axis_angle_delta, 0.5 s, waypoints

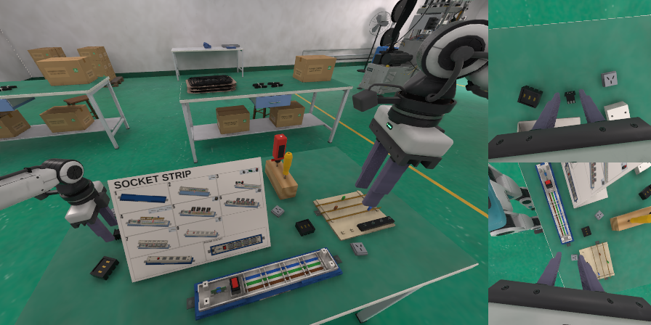R 350 -341 1103, 0 0 -100, 90 -43 0, 42. L 586 329 844, 0 0 -100, 100 7 0, 48. Base. Camera 154 -21 1388, 77 -19 -61, -24 -97 0

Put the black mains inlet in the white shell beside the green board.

right position: 0.0 0.1 0.0; rotation: -0.22 0.61 0.76 0.4; gripper: 4.1
left position: 0.1 0.0 -1.7; rotation: 0.34 -0.03 0.94 1.5
base: 0.0 0.0 0.0
